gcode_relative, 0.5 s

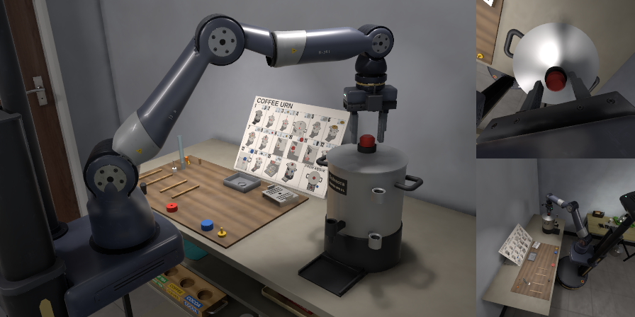R 543 -346 1102, 0 0 -100, 71 -70 0, 52. Base. Camera -342 -832 1460, 64 67 -38, 71 -70 -6

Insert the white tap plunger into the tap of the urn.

G91 G1 X0.3 Y54.3 Z37.5 A1.3 B-1.0 C-3.3 S29.7
